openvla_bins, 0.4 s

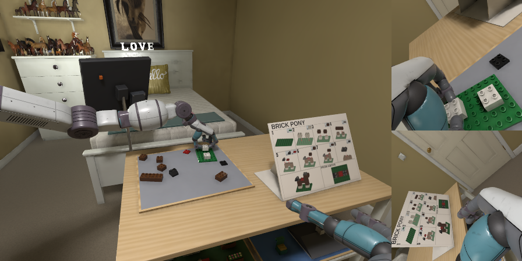R 250 157 364, -15 -16 98, 95 25 19, 119, tips 21 -14 152, 30 130 154, 6 130 155. L 51 97 1057, 1 92 39, -99 7 -15, 13, tips 25 -35 133, 26 -81 135, 9 -56 79. Base. Camera 541, 0 -92 -40

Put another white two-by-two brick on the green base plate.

128 128 128 128 128 128 255 128 128 128 128 128 128 128 128 128 127 133 130 129 126 129 0 128 128 128 128 128 128 128 128 128 128 128 128
